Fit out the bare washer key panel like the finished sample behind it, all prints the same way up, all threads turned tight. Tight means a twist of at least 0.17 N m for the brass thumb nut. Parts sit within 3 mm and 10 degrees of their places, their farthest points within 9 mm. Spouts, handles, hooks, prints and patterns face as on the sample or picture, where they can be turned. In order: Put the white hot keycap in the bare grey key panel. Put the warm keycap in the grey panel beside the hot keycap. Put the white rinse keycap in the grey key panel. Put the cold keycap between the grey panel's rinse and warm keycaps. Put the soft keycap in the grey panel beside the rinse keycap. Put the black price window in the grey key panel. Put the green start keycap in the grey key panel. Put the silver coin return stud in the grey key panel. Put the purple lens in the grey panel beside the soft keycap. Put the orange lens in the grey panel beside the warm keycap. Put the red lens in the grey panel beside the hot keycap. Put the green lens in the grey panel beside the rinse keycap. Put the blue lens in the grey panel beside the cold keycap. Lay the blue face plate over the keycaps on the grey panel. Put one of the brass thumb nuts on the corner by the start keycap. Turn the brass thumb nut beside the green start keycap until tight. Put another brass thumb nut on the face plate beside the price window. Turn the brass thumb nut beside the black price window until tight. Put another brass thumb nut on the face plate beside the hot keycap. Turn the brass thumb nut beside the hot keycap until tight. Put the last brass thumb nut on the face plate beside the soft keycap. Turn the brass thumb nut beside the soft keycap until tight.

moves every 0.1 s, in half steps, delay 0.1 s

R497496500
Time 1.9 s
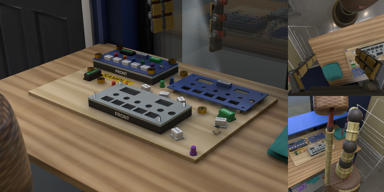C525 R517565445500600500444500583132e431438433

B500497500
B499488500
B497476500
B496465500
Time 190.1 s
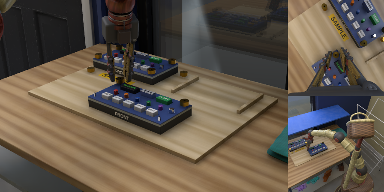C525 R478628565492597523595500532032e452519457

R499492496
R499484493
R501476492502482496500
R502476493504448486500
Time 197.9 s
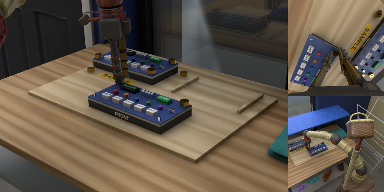C525 R478628564505600505524494597022e449525464

R499496496507620505500
R500496497507620508500
R500494497507614508510
R500494497505592506507
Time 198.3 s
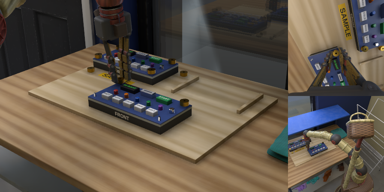C525 R478628564505600505592494539022e449525464

R497496497504564502500
hold
R497494497500498500500
R500494497499470498500
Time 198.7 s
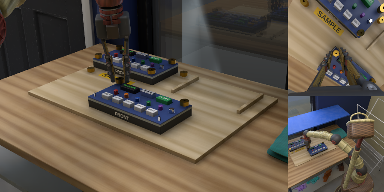C525 R478628564505600506600495502030e449525463

R500494497497446497500
R500494497496416495500
R499494498495390494500
R500496497493376492500
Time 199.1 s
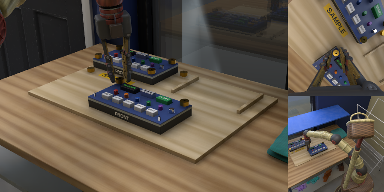C525 R478628564505600506589493545030e449524463

R499498496493372492500
R499496496493372492500
R500496497493372492500
R500496497493372492500
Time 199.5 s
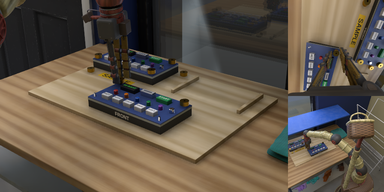C525 R478628564505600506521493597030e449524463

R500496497492372494500
R500496497492374494500
R500496497493374492500
R500496497493372492500
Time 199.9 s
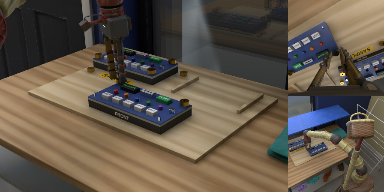C525 R478628564505600505438499578030e449524464

R497496497493372492500
R499496498493372492500
R499498498493372492500
R500494497493372492500
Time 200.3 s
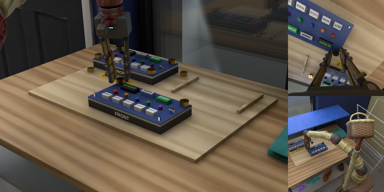C525 R478628564505600506400505501030e449524464

R499494496493374492500
R500494497493374492500
R499496498493372492500
R499496498493372492500
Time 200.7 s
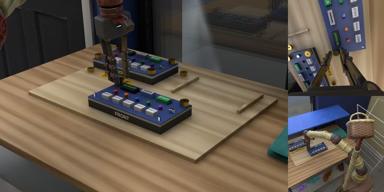C525 R478627564505600506436507424030e449524464

R497496497493372492500
R499496496493372492500
R500496497493372492500
R500496497493374492500
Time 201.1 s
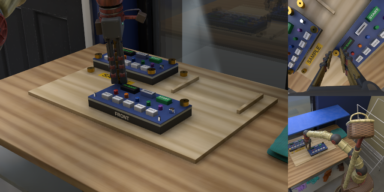C525 R478628564505600506519504402030e449524464

R500496497495378494486
R497496497496402495500
R499496496496432495500
R499496496497466497500
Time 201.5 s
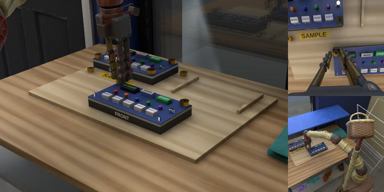C525 R478628564505600506581500442030e449524464

hold
hold
hold
hold
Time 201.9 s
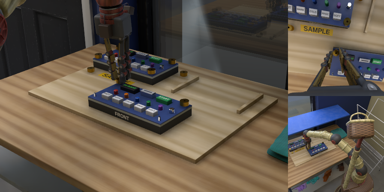C525 R478628564505600505587498450023e449524464

R500496497500500500492
hold
hold
R500496497501524502500
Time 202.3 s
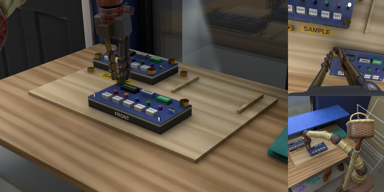C525 R478628564505600505587499450022e449524464

R500496497503550503500
R500496497504582505500
R499496496507604505500
R499496496508616506500
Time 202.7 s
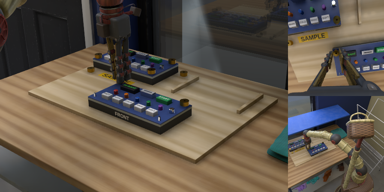C525 R478628564505600505552502414022e449524464

R499496496508618506500
R499498496507618508500
R499498496507618508500
R499498496507618508500
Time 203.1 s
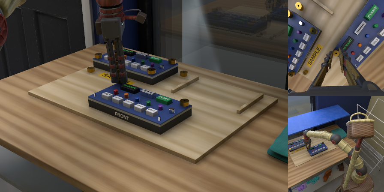C525 R478628564505600505473506404022e449524464

R499498496507620508500
R497498497508620506500
R497498497508620506500
R497496497508618506500
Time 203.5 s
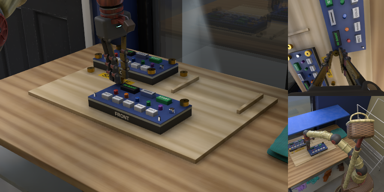C525 R478628564505600505411507456022e449524464

R497496497507618508500
R497496497507618508500
R499496498508620509500
R499496498508620509500
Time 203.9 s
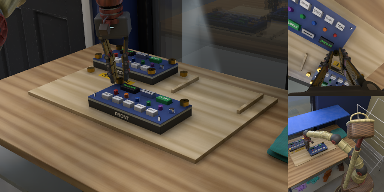C525 R478628564505600505407503536022e449524464

R499496498508618509500
R499496498508618506500
R499496498508618506500
R500496497508620506500
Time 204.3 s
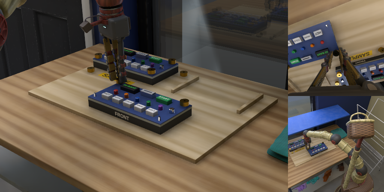C525 R478628564506600505463498593022e448524464

R500496497509620508500
R500496497509620508500
R500496497508618506500
R500496497508618506500
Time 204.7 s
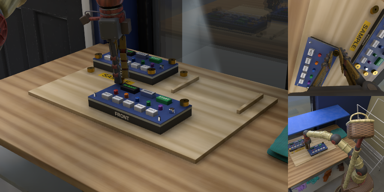C525 R478628564504600505543494590022e449525464

R500496497507618505500
R502496496508620506500
R502496496507614505510
R500496494507592505507
